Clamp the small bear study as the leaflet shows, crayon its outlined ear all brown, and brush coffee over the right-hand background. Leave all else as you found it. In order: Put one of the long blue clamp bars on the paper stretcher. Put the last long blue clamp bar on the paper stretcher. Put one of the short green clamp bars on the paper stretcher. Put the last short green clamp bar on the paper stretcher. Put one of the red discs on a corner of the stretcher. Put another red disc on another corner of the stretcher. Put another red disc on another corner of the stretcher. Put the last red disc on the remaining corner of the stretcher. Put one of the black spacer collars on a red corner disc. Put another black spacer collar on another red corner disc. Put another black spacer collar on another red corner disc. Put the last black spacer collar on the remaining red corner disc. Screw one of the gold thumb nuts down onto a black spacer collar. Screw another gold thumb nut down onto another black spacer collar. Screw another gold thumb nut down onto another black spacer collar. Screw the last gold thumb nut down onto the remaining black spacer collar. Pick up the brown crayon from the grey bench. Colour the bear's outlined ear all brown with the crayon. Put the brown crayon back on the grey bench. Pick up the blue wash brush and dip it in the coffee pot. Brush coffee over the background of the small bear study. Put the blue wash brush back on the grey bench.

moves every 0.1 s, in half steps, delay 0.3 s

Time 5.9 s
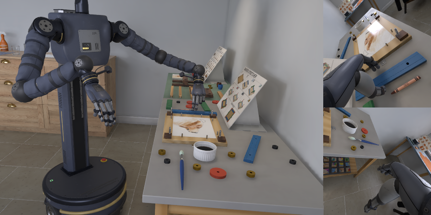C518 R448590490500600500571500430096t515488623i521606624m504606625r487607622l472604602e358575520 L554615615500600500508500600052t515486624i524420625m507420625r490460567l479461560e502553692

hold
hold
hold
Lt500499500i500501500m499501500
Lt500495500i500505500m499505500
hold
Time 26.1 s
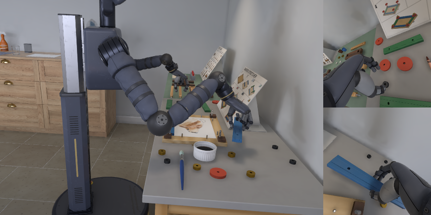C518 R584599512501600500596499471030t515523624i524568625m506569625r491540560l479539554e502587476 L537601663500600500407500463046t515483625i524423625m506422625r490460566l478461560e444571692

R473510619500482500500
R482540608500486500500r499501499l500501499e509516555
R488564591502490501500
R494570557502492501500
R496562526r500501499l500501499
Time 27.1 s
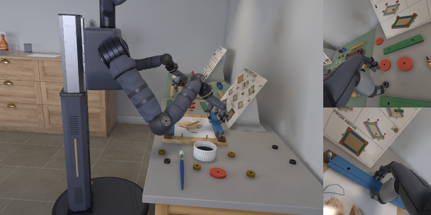C518 R572611552500600500600500493030t515523624i524568625m506569625r490542556l478542551e503595494 L537601663500600500407500463046t515483625i524423625m506422625r490460566l478461560e444571692

R498500499501504498500
R497502501
R500504500
R500510500
R500514500
R498518499
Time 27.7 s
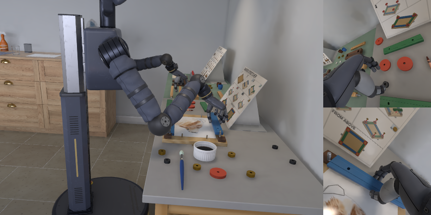C518 R572611552501600501600499492030t515523624i524568625m506569625r490542556l478542551e503595494 L537601663500600500407500463046t515483625i524423625m506422625r490460566l478461560e444571692

R498518499
hold
R500502500
hold
hold
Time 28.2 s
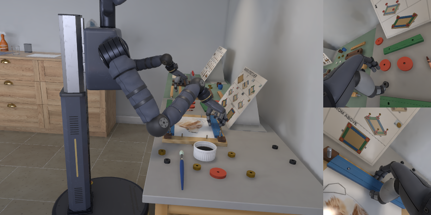C518 R572616552501600501600499492030t515523624i524568625m506569625r490542556l478542551e501597493 L537601663500600500407500463046t515483625i524423625m506422625r490460566l478461560e444571692

Rt502510498i499494499m500495499
R500500500498502499500t499500500i500499500m500499500
Rt500499500i500502500m500501500
Rt500498500i500503500m500503500
Rt500497500i500504500m500504500
Rt500493500i500508500m500508500r500499502l500499501
Rt500493500i500509500m500508500r500499506l501497503
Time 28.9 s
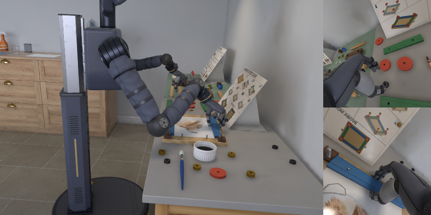C518 R572616552501600500600499491034t515521624i524570626m507570625r490542556l478542551e501597494 L537601663500600500407500463046t515483625i524423625m506422625r490460566l478461560e444571692

Rr500499505l500499504
Rl500499503
Rt500503500i499499500m500499500r500499505l501499506 L495500497500502500500t500504500i500497500m500497500
R500502500t501508499i499496499m500497499r500500504l501499504 L476506486500516500500
R500504500t500503500i500497500m500498500r500500504l501500504 L454514472500534500500t500503500m500498500
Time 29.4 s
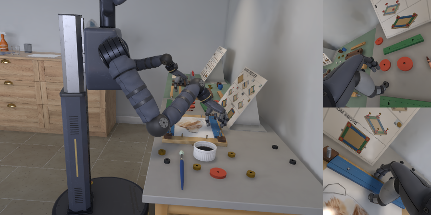C518 R572616552501600500600499491051t515513624i524580626m507580625r490541561l478540554e501597494 L537601663500600500407500463046t515483625i524423625m506422625r490460566l478461560e444571692

Rt500505500i500497500m500497500r500500501l500500501 L436524462500546500500
R498496499t500498500i500500501m499500500r500500501l500500501 L431532456500550500500
R500486500t500498500 L443542463500542500500
R501472498i500501500m500501500 L460546474499528502500
R503438499 L479530488499514502500
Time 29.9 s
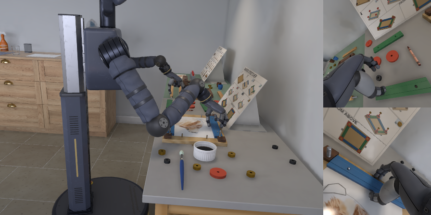C518 R572616552501600500600499491042t515519624i524577625m507577625r490540566l479539559e501597494 L526605656500600500401500488052t515487625i524420625m506420625r490460566l478461560e435567696

R503404495499498502500
R509384485e554456504 L500500500
R517380468500496500500
R529396443500494500500
R543424421501492503500
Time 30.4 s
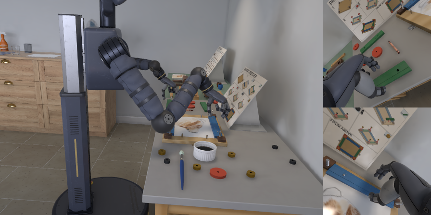C518 R572600551501600500600499492046t515517624i524578626m506578625r490540566l479539560e506593495 L519612651500600500400500506052t515487625i524420625m506420625r490460566l478461560e427561698

R551468402501490503500
R555506396500488500500
R546530411500490500500
R533534436500494500500
R518522466
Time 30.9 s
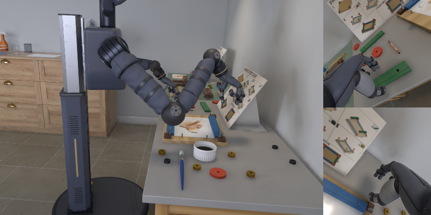C518 R583581532500600500600500499046t515517624i524578626m506578625r490540566l479539560e515582488 L519612651500600500400500506052t515487625i524420625m506420625r490460566l478461560e427561698

R506508490
hold
hold
L500518500500502500500
L500534500
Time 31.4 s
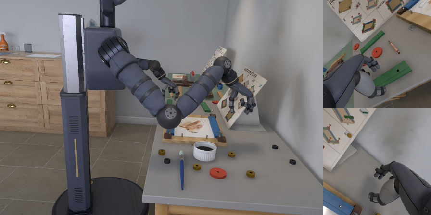C518 R589586520500600500600500503046t515517624i524578626m506578625r490540566l479539560e511582479 L519612651500600500400500506052t515487625i524420625m506420625r490460566l478461560e427561698

L500538500
L500532500
L498520499
hold
hold
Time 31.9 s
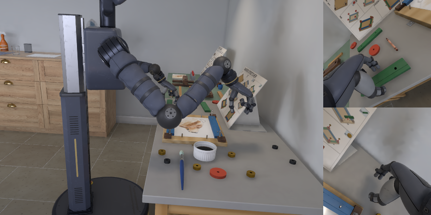C518 R589586520500600500600500503046t515517624i524578626m506578625r490540566l479539560e511582479 L519619651500600500400500507052t515487625i524420625m506420625r490460566l478461560e427564697

hold
Lt500494500i500505500m500505500
hold
Li500505500m500505500
Lt500496500i500505500m500505500
Lt500496500i500505500m500505500
Lt500496500i500505500m500505500
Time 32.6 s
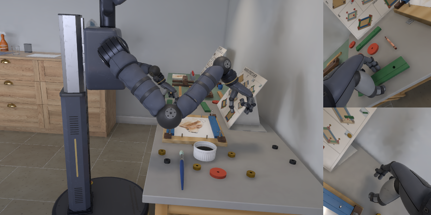C518 R589586520500600500600500503046t515517624i524578626m506578625r490540566l479539560e511582479 L519620651500600500400500507044t515483625i524424625m506423625r490460566l478461560e426565696

Lt500495500i500505500m500505500
Lt500500499i500501500m500505500
Lt500493498i500503499m500502499l500500499
Lt501484496i499506498m500505497r500500497l501500497
Lt502478495i499509498m500507497
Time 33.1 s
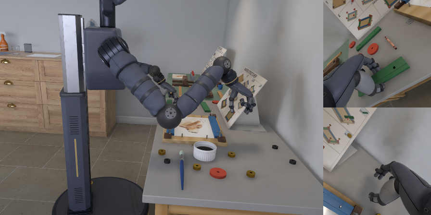C518 R589586520500600500600500503046t515517624i524578626m506578625r490540566l479539560e511582479 L519620651500600500400500507034t515478625i524430626m506430625r490460566l478461560e426565696

Lm499509497r500500497l501499497
L503486490500506500500i499510498r500500497l501500498
L511462474500520500500l500500498
L520448454501534498500r500500497l500500498
L528450437500544500500
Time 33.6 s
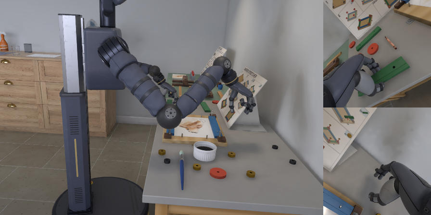C518 R589586520500600500600500503046t515517624i524578626m506578625r490540566l479539560e511582479 L519620651500600500400500507031t515476624i524430625m506430625r490460563l479460556e426565696

L531456428500550500500r500499497l500499498
L533462424500554500500
L532468423500554500500
L531470425500554500500r500499498l500499498
L532474426498554499500
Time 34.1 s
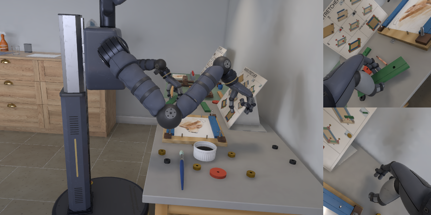C518 R589586520500600500600500503046t515517624i524578626m506578625r490540566l479539560e511582479 L525608636500600501410500543031t515476624i524430625m506430625r490459559l479460553e438568695

L533476424498554499500
L533480424500552500500r499499499
L532484426500552500500
L532490426500554500500
L531496425500554500500
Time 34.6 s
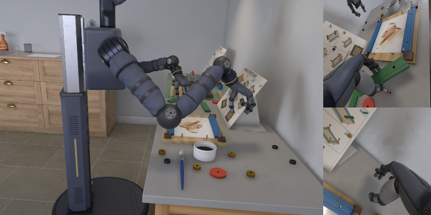C518 R589586520500600500600500503046t515517624i524578626m506578625r490540566l479539560e511582479 L533602618500600500438500579031t515476624i524430625m506430625r490458556l478459551e460573686

L531508425500552500500
L532524426498552499500
L527540439498544499500
L515552463500526500500
L507546484500512500500
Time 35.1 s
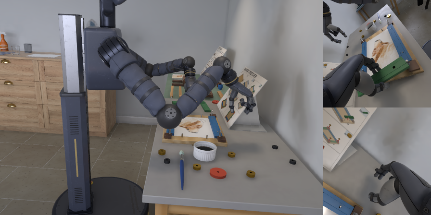C518 R589586520500600500600500503046t515517624i524578626m506578625r490540566l479539560e511582479 L543601596500600500489500599031t515476624i524430625m506430625r490458556l478459551e483574670

L502524497
hold
hold
hold
L501500503497500501500
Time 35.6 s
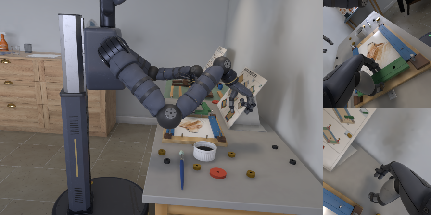C518 R589586520500600500600500503046t515517624i524578626m506578625r490540566l479539560e511582479 L546611589500600500507500600031t515476624i524430625m506430625r490458556l478459551e490576659

L501500503495500501500
L501502503
L502504501
L500510500
L498516499
L500518500
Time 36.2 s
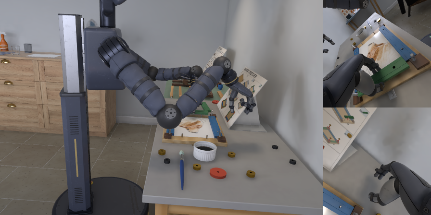C518 R589586520500600500600500503046t515517624i524578626m506578625r490540566l479539560e511582479 L547611589499600497507503600031t515476624i524430625m506430625r490458556l478459551e489576659

L500518500
hold
hold
hold
hold
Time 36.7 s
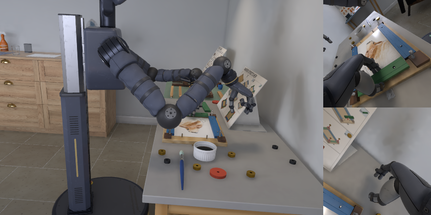C518 R589586520500600500600500503046t515517624i524578626m506578625r490540566l479539560e511582479 L547615589499600498507502600031t515476624i524430625m506430625r490458556l478459551e489578659

L500500500t501486497i499508498m500507498r500499500
Lt500495499i500503499m500502499r500499500
Lt500501500i500499500m500499500r500501500
Lt500502500i500498500m500498500r500501500
Lt500503500i500496500m500497500
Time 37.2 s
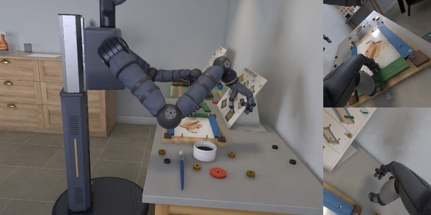C518 R589586520500600500600500503046t515517624i524578626m506578625r490540566l479539560e511582479 L547615589499600498507502600031t515476624i524430625m506430625r490458556l478459551e489578659

Lt500504500i500496500m500496500
Lt500508500i500492500m500492500r500500503l500500503
Lr500501504l500501503
Lr500501507l501502506
Ll500501503
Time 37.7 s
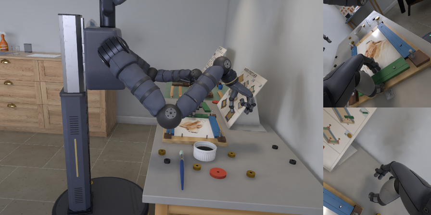C518 R589586520500600500600500503046t515517624i524578626m506578625r490540566l479539560e511582479 L547616589499600498507502600039t515480624i524426625m506427625r490458556l478459551e489578659

Lt500498500r500501506l501501505
L500502500t501492500i500503500m500502500r500500503
L500504500t500497500r500500502
Lt500494500i500503500m500503500
L500498500t500502500i500501500m500501500
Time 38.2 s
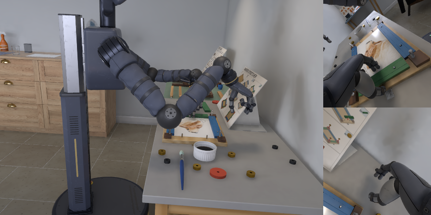C518 R589586520500600500600500503046t515517624i524578626m506578625r490540566l479539560e511582479 L547616589499600498507502600051t515486624i524420625m506420625r490460564l478460557e489578659

L500488500
L499474506500498500500
L496460535500484500500
L490450568499468502500
L486450594499456502500
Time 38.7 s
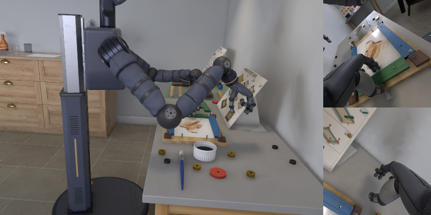C518 R589586520500600500600500503046t515517624i524578626m506578625r490540566l479539560e511582479 L547616589499600498507502600044t515482624i524423625m506423625r490460566l479461559e489578659

L484456605502450501500
L485462607502450501500
L488464607502450501500
L488466607502448501500
L485466607502448501500e428462562
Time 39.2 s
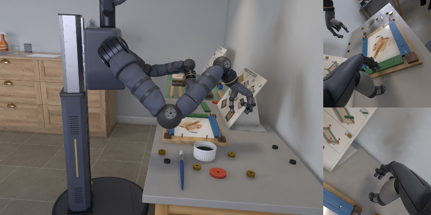C518 R589586520500600500600500503046t515517624i524578626m506578625r490540566l479539560e511582479 L544603607500600498476502597046t515484624i524423625m506423625r490460566l479461559e478574674

L485468607502448501500
L487468608502448501500
L486470606502448501500
L488472602502450501500
L488476586502460501500
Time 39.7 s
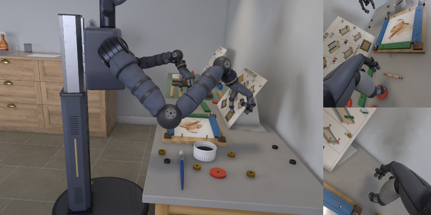C518 R589586520500600500600500503046t515517624i524578626m506578625r490540566l479539560e511582479 L540594637500600499433501575046t515484624i524423625m506423625r490460566l479461559e458566692

L492482565502470501500
L496490535500484500500
hold
hold
L501502498502500501500
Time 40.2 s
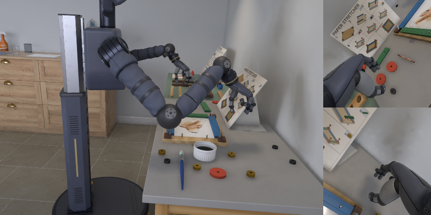C518 R589586520500600500600500503046t515517624i524578626m506578625r490540566l479539560e511582479 L537587661500600499409500542046t515484624i524423625m506423625r490460566l479461559e443556699

hold
hold
B500500499
B497500490
B491500473
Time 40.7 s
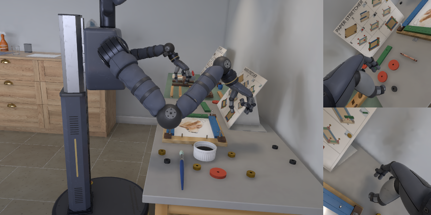C518 R589586520500600500600500503046t515517624i524578626m506578625r490540566l479539560e511582479 L537587662499600500408500540046t515484624i524423625m506423625r490460566l479461559e443555700

R498500496 L499498497 B486501455
R495498492 L497496493501500498500 B483501443
B481501439
L500500500 B481501442
B484501451
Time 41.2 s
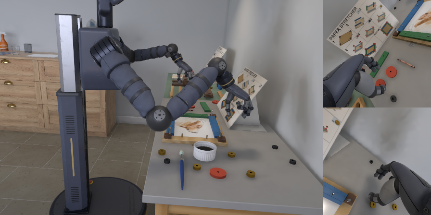C518 R580587504500600500600500493046t515517624i524578626m506578625r490540566l479539560e501582473 L542587651500600500413500549046t515484624i524423625m506423625r490460566l479461559e449555698

B489500466
B495500485
R504502505 L501502505
L501502505
hold
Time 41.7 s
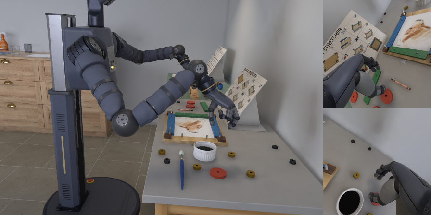C518 R559586477500600500597500476046t515517624i524578626m506578625r490540566l479539560e473582459 L547586628500600500422500563046t515484624i524423625m506423625r490460566l479461559e466556690

hold
hold
hold
hold
L526518515500482500500t500503500i500496500m500497500
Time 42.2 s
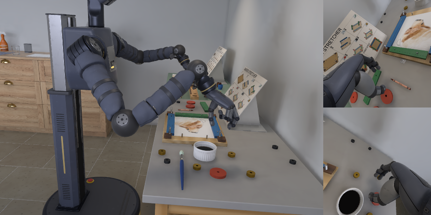C518 R559586478500600500597500476046t515517624i524578626m506578625r490540566l479539560e473582459 L547586629500600500422500563046t515484624i524423625m506423625r490460566l479461559e466555690

L552536531500462500500
L570550539500450500500i500497500
L580558545500444500500
L583566547500442500500
L580570545501442498500
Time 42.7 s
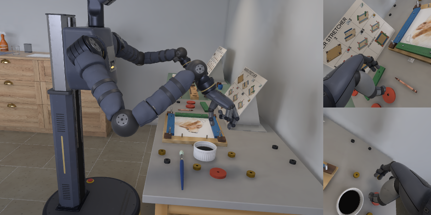C518 R559586478500600500597500476046t515517624i524578626m506578625r490540566l479539560e473582459 L554592633500600500412500548051t515486624i524420625m506420625r490460566l479461559e467557688

L563568535501454498500
L544562524501468498500
L524538514501482498500
hold
hold
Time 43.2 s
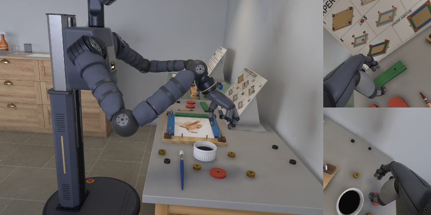C518 R560587478500600500597500476046t515517624i524578626m506578625r490540566l479539560e473582459 L572608643499600499400499506052t515486624i524420625m506420625r490460566l479461559e476567679

hold
L500516500501500498500
L500532500
L498538499
L498532499
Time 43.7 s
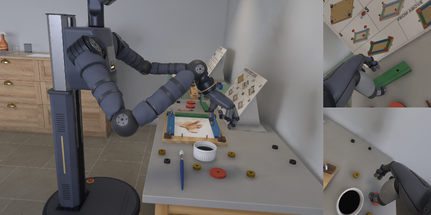C518 R559586478500600500597500476046t515517624i524578626m506578625r490540566l479539560e473582459 L575613645500600499400500498052t515486624i524420625m506420625r490460566l479461559e477570677

L500520500
L500506500
hold
hold
Lt500495500i500504500m500504500
